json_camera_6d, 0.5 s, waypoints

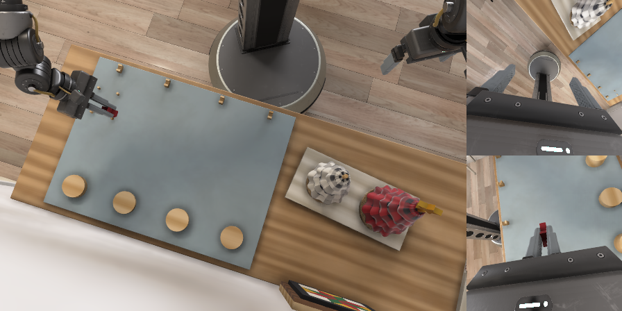R -328 -119 1078, 60 32 73, -32 94 -15, 11. L 362 -187 813, 0 16 99, -97 23 -4, 110. Base. Camera 1182, 0 -16 -99
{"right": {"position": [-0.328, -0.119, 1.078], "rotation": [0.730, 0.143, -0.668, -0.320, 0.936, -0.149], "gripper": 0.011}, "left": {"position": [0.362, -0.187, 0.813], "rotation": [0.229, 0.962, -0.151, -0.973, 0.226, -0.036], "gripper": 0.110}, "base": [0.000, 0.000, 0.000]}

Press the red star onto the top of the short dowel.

{"right": {"position": [-0.144, -0.072, 1.008], "rotation": [0.717, 0.174, -0.675, -0.359, 0.922, -0.144], "gripper": 0.000}, "left": {"position": [0.362, -0.187, 0.813], "rotation": [0.229, 0.962, -0.151, -0.973, 0.226, -0.037], "gripper": 0.110}, "base": [0.000, 0.000, 0.000]}
